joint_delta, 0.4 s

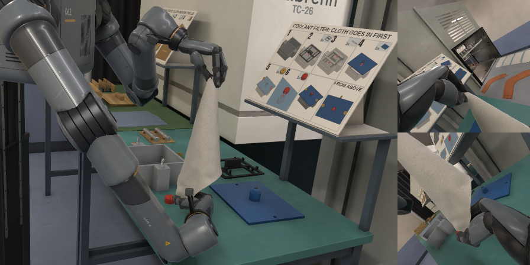R joints 44 30 -101 46 10 71 118, 440 -20 878, -72 67 -16, 68 73 -1, 15, tips 17 29 124, 25 59 125, 6 63 125, -14 63 121. L joints 27 24 -48 137 -13 -96 52, 491 26 1193, 43 -5 -90, -90 10 -43, 0, tips 14 -43 123, 24 -50 125, 6 -50 126, -13 -48 121. Torso joints 785. Base. Camera 558 -1060 1366, -9 96 -28, 99 12 10

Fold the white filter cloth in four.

R500500500499500501500486t500509500i499490499m500490500r500492500 L500500500500500499500501t509465482i498522489m500513493r500500500 B500500500
